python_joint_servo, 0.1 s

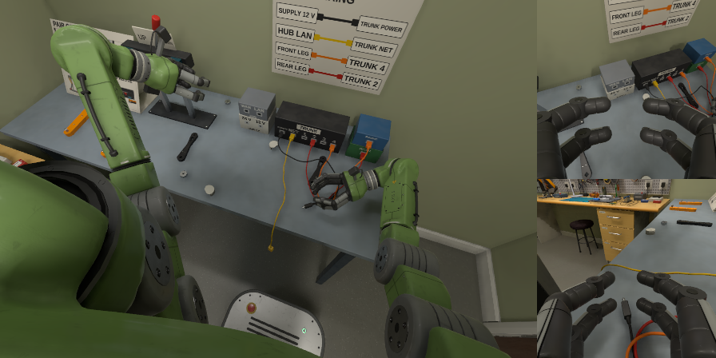R joints 1 28 11 46 127 -151 47, 488 4 833, -43 83 -36, 89 46 0, 24, tips 18 -20 146, 18 20 146, -18 19 147, -18 -20 147. L joints 43 -13 97 47 89 -125 89, 545 389 1105, 71 -30 -64, -39 -92 0, 32, tips 18 24 130, 18 -24 131, -18 -24 131, -18 23 131. Torso joints 657. Base. Camera 99 25 1490, 50 19 -84, 35 -94 0
right.servo_j([0.013, 0.493, 0.188, 0.802, 2.220, -2.641, 0.820])
right.gripper.move(0.024)
right.move_thumb(0.018, -0.020, 0.146)
right.move_index(0.018, 0.020, 0.146)
right.move_middle(-0.018, 0.019, 0.147)
right.move_ring(-0.018, -0.020, 0.147)
left.servo_j([0.752, -0.224, 1.684, 0.818, 1.558, -2.178, 1.553])
left.gripper.move(0.032)
left.move_thumb(0.018, 0.024, 0.130)
left.move_index(0.018, -0.024, 0.131)
left.move_middle(-0.018, -0.024, 0.131)
left.move_ring(-0.018, 0.023, 0.131)
torso.move(0.657)
base.move(0.000, 0.000, 0.000)

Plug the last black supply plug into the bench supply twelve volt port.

right.servo_j([-0.001, 0.539, 0.092, 0.774, 2.093, -2.518, 0.651])
right.move_index(0.018, 0.019, 0.146)
left.move_middle(-0.018, -0.024, 0.130)
